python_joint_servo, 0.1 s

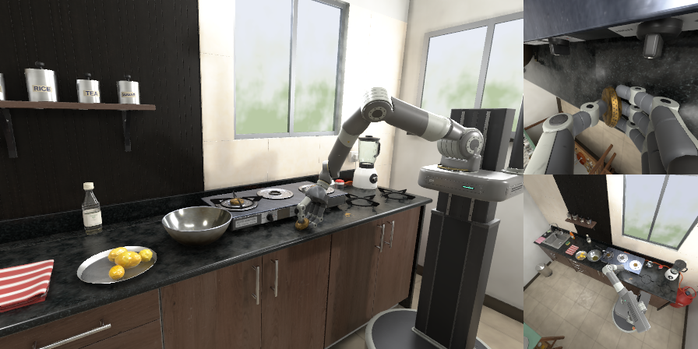R joints 22 65 -44 110 90 72 23, 476 -417 867, 57 0 -82, -82 0 -57, 15, tips 0 -18 174, 30 17 177, 0 20 178, -30 18 177. Torso joints 860. Base. Camera 1310 498 1346, -53 -82 -21, -84 54 1
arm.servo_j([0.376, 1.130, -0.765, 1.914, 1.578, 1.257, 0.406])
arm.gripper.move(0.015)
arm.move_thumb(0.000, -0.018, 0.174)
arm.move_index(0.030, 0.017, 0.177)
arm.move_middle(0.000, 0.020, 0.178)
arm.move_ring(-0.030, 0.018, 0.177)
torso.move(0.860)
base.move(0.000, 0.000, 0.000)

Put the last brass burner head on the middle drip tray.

arm.servo_j([0.369, 1.131, -0.774, 1.915, 1.574, 1.264, 0.410])
arm.gripper.move(0.000)
arm.move_thumb(0.000, -0.002, 0.167)
arm.move_index(0.030, 0.009, 0.175)
arm.move_middle(0.000, 0.009, 0.175)
arm.move_ring(-0.030, 0.009, 0.174)
